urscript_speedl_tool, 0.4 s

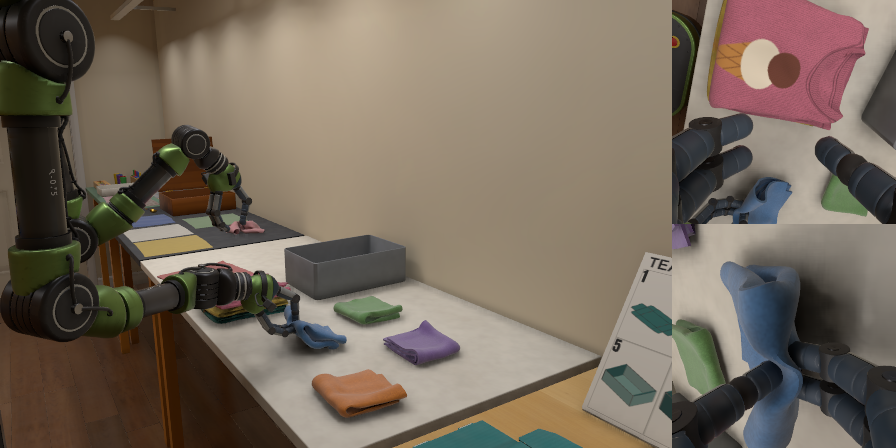R -111 479 1184, 58 75 32, -66 66 -36, 3, tips 0 -9 142, 12 11 144, -12 10 144. L -273 291 1409, 12 99 7, 71 -13 69, 40, tips 0 29 145, 12 -28 147, -12 -28 147. Base. Camera 538, -1 21 98, 100 3 0

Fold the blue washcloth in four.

speedl(in_tool([0.001, 0.057, -0.009, -0.04, 0.00, 0.01]), a=5) # right
rq_move(255) # right
set_thumb([0.000, 0.000, 0.000]) # right
set_index([0.000, -0.002, -0.001]) # right
set_middle([0.000, 0.000, 0.000]) # right
speedl(in_tool([0.000, 0.000, 0.000, 0.00, 0.00, 0.00]), a=5) # left
rq_move(175) # left
set_thumb([0.000, 0.000, 0.000]) # left
set_index([0.000, 0.000, 0.000]) # left
set_middle([0.000, 0.000, 0.000]) # left
set_base([0.000, 0.000, 0.000])
